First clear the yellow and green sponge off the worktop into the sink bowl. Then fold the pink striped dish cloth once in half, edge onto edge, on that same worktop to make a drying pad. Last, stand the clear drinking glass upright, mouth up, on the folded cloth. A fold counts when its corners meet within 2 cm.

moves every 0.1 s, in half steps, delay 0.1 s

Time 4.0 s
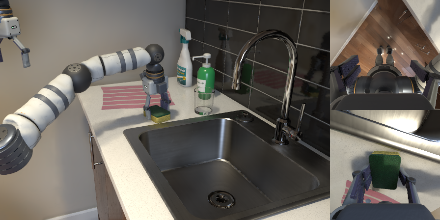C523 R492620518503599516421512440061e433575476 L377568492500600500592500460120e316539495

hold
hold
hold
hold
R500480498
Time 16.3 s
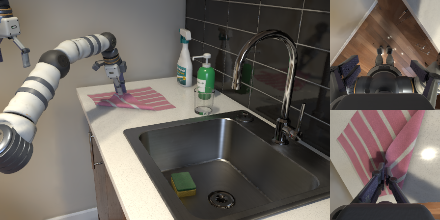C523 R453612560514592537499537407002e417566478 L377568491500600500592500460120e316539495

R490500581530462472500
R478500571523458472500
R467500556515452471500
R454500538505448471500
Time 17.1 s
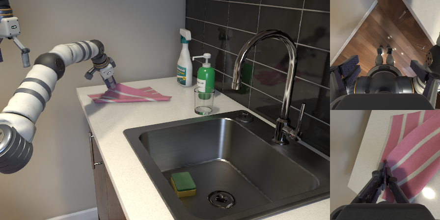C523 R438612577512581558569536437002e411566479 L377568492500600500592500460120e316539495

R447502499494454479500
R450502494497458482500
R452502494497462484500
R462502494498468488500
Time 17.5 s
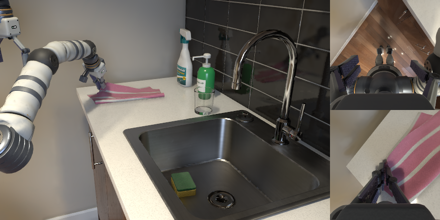C523 R428613576506581559588523460002e408562477 L377568492500600500592500460120e316539495

R473500497497478492500
R487502498497488496500
hold
hold
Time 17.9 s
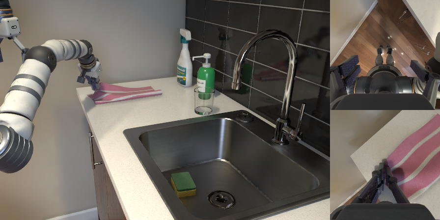C523 R424613576503581558593519469002e407561477 L377568492500600500592500460120e316539495

hold
R496512503
R493522505
R493526505502500500500
R492520503502500500540e506500501
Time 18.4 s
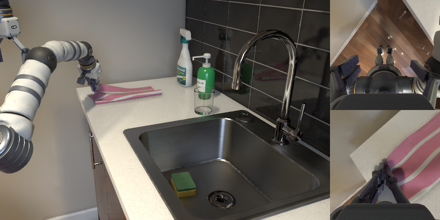C523 R423616576503581558593519469002e407563477 L377568492500600500592500460120e316539495

R496512503502500500540
R498504500500500500540
R500500500500500500540
R500498500500498500525
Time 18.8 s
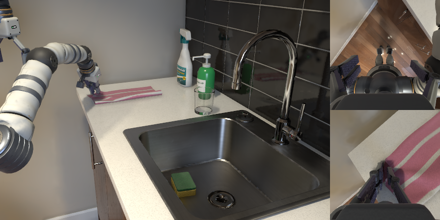C523 R423618577503581559593519469032e408562477 L377568492500600500592500460120e316539495

hold
R502500500500500500500
R500502500e511498496
Re526498496
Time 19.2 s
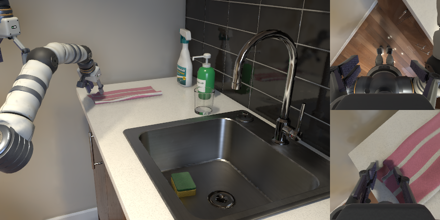C523 R423618577503581559593519469045e409562477 L377568492500600500592500460120e316539495

Re533500494
Re536502496
Re535504494
Re534506496
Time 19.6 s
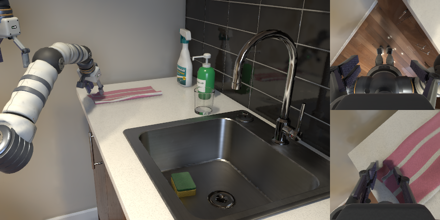C523 R423618577503581559593519469045e416562476 L377568492500600500592500460120e316539495

Re536512498
R496498503e528512499
R485498507e505510505
R472496513e488512510
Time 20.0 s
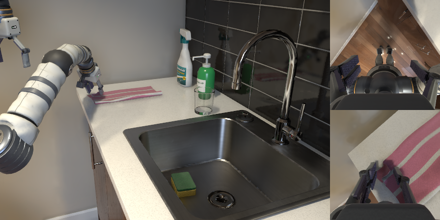C523 R422618577503581559593519469045e420564476 L377568492500600500592500460120e316539495

R464500514e482516515
R464498516
R468498516
R468500516
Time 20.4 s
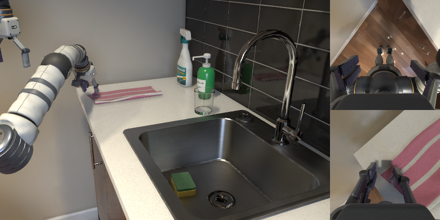C523 R415617580503581559593519469045e416568479 L377568492500600500592500460120e316539495

R472506513
R475510510
R483514507
R489512506
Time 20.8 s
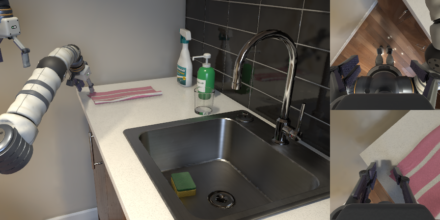C523 R410619582503581559593519469045e412571481 L377568492500600500592500460120e316539495

R494508503
hold
hold
R500482490
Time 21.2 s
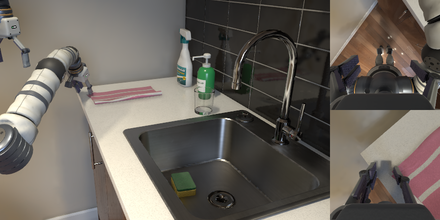C523 R409620583503581559593519469045e412571481 L377568491500600500592500460120e316539495

R502460477500500500540
R514434463500502500540
R530428452500504498540
R560440447501508496540
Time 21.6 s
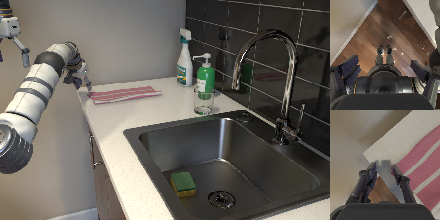C523 R411611578503581559593519469045e415560475 L377568492500600500592500460120e316539495

R586460444503512493540
R606478445503514491540
R615486448504516489535
R617490449504516489500e540472452
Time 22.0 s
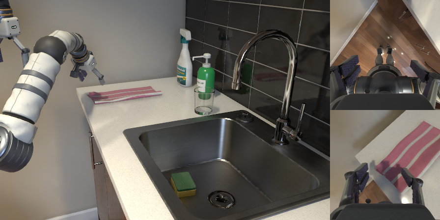C523 R428603567512579561591516462085e422550463 L377568492500600500592500460120e316539495

R617490449504516489500e539478455
R615492450502516489500e536482459
R613492450502518489500e530486462
R613490450504518489500e528488465
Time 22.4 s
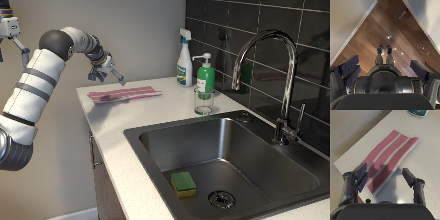C523 R451601557524575562587511453108e430546455 L377568491500600500592500460120e316539495

R615494448504516489500e527494467
R615490450504516489500
R615490450502516489500
R613488450504518489500e541506468
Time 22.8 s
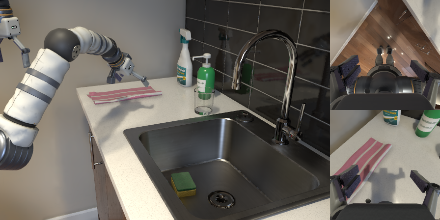C523 R475600547536571561582507443120e436545448 L377568492500600500592500460120e316539495

R613490450504518489500e549514467
R615490450505516491500
R615492450504516489500
R615488450504516489500
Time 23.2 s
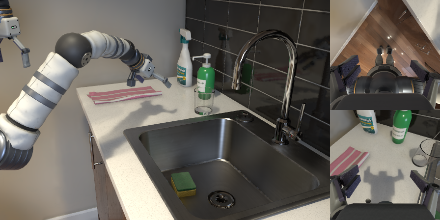C523 R498598537546567558576504435120e445548442 L377568492500600500592500460120e316539495

R613490450504516489500
R604492454504516489500
R594492459505514491500
R568492470505510493500
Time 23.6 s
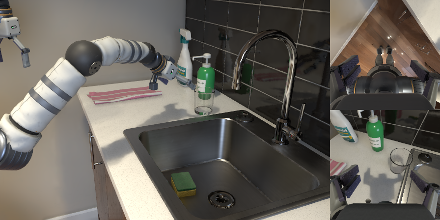C523 R520596527557562555569501427120e451552439 L377568492500600500592500460120e316539495

R547494480503508493500
R523496492
R508498499
hold
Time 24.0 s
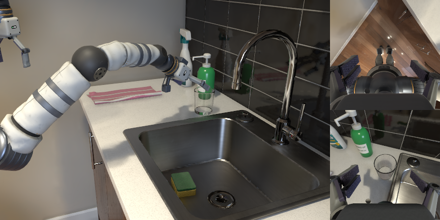C523 R528595524561559553566500425120e453554439 L377568492500600500592500460120e316539495

hold
R510512508
R519526515
R526540520
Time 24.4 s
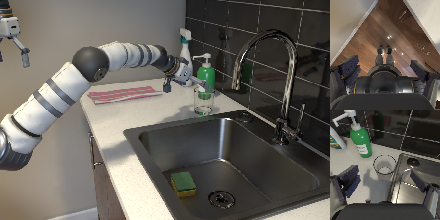C523 R530597525561559553566500424120e454556441 L377568491500600500592500460120e316539495

R526540522
R526540524
R526538524
R528540523
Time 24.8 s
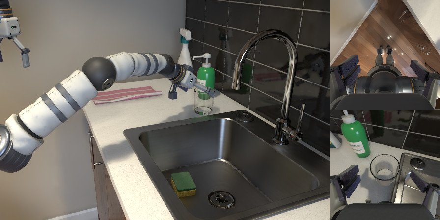C523 R535605530561559553566500425120e457565447 L377568492500600500592500460120e316539495

R528540521502502500500
R523534518
R517526515
R510514510
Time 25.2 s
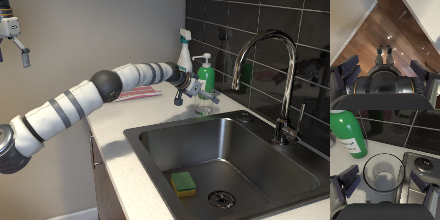C523 R540612534561559553565500424120e459575453 L377568492500600500592500460120e316539495

hold
hold
R500500500500500500460
R502500500500500500460
R500502500500500500460
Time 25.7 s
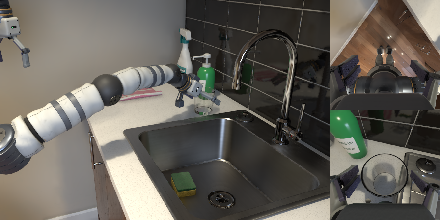C523 R540613534561559553565500424120e459577454 L377568492500600500592500460120e316539495

R500500500500500500460
R500500500500500500468
hold
hold
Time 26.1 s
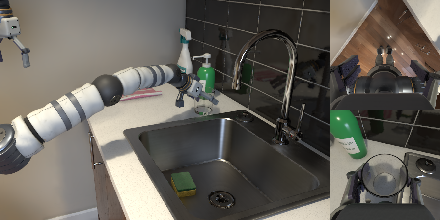C523 R540613534561559553565500424080e459577454 L377568492500600500592500460120e316539495

hold
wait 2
R500500500500500500500
hold
hold
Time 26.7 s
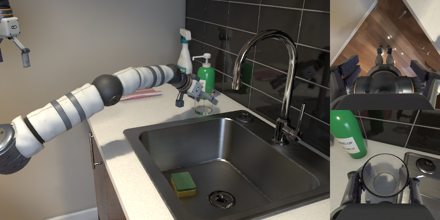C523 R540613534562559552565500424076e459577454 L377568492500600500592500460120e316539495

R493478495
R481456495500498500500
R458438503500494500500
R436444519500490500500e482446481
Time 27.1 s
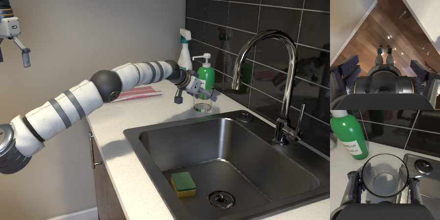C523 R535605535560559554567500426076e458570452 L377568491500600500592500460120e316539495

R421464536500486500500
R413484550500484500500
R408494557500482500500
R407498559500482502500
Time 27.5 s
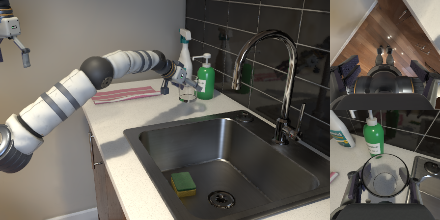C523 R520602543555558560573500432076e452562451 L377568492500600500592500460120e316539495

R408498557500482502500
R408500557500482500500
R408498557500482500500
R406498557500480500500
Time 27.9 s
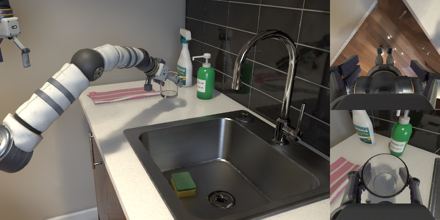C523 R499602556546558567582500443076e446558455 L377568492500600500592500460120e316539495

R408498557500480500500
R408498557500482500500e480502524
R408498557500482502500e480506526
R410498556500482502500e477508528
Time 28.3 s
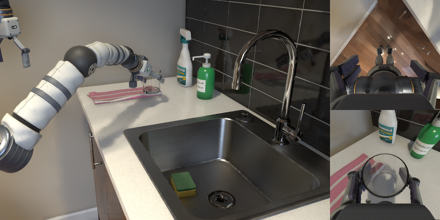C523 R483601565539559571588500452076e441558460 L377568492500600500592500460120e316539495

R410500556500480500500e475512531
R408498557500482500500e475516533
R408498555500482500500e473518533
R412500554502482500500
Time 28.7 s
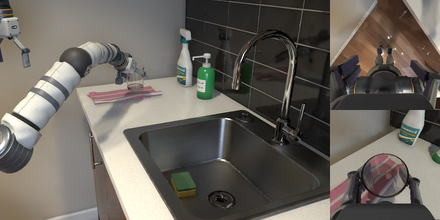C523 R464601577529559575593500464076e435561467 L377568492500600500592500460120e316539495

R431516549502484500500
R453532543502490500500
R479544530500494500500
R495544519
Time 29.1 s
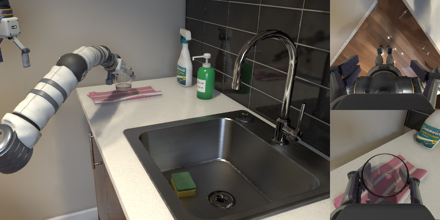C523 R453608586523559577596500471076e431568474 L377568492500600500592500460120e316539495

R503534508
R502524502
hold
hold
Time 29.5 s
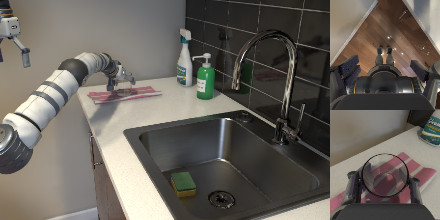C523 R454613587523559577596500471076e431571475 L377568492500600500592500460120e316539495

hold
R500500498500500500538
hold
hold
hold
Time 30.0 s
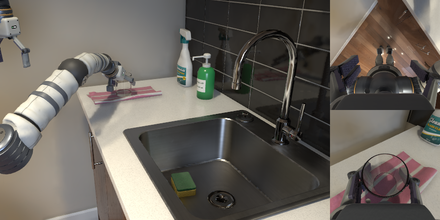C523 R454613586523559577596500472076e431570475 L377568492500600500592500460120e316539495

hold
hold
hold
hold
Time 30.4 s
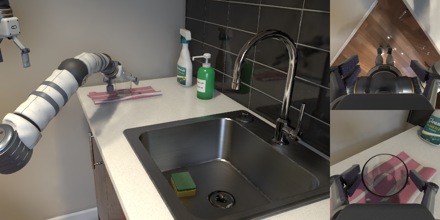C523 R454612586523559577596500471115e431570475 L377568492500600500592500460120e316539495

R500498498
R495486485
R491472469
R486456452
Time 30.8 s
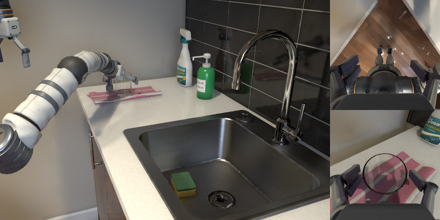C523 R453610583523559578596500471115e431565472 L377568492500600500592500460120e316539495

R481450440
R478446435
R478446433
R478444435
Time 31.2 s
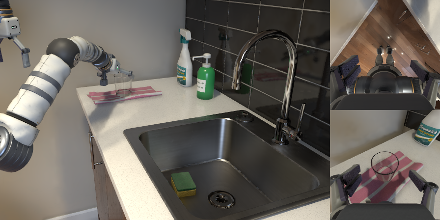C523 R449599571523558578596500471115e428550461 L377568492500600500592500460120e316539495

R481448438e499452437
R484460452e523474447
R488474468e542496460
R495484483e535504478
